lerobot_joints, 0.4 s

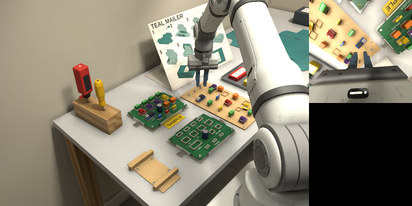R joints 39 58 74 0 48 3, 570 -413 67, -1 1 -100, 67 74 0, 18. Torso joints 571. Base. Camera -37 409 715, 59 -55 -59, -70 -71 -4
{"j1.pos": 39.1, "j2.pos": 58.3, "j3.pos": 74.3, "j4.pos": 0.2, "j5.pos": 47.9, "j6.pos": 3.0, "grip.pos": 16, "t1.pos": 571.0, "forward.pos": 0.0, "left.pos": 0.0, "turn_left.pos": 0.0}

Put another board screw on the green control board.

{"j1.pos": 40.2, "j2.pos": 68.4, "j3.pos": 55.6, "j4.pos": 0.3, "j5.pos": 55.8, "j6.pos": 3.5, "grip.pos": 16, "t1.pos": 571.1, "forward.pos": 0.0, "left.pos": 0.0, "turn_left.pos": 0.0}
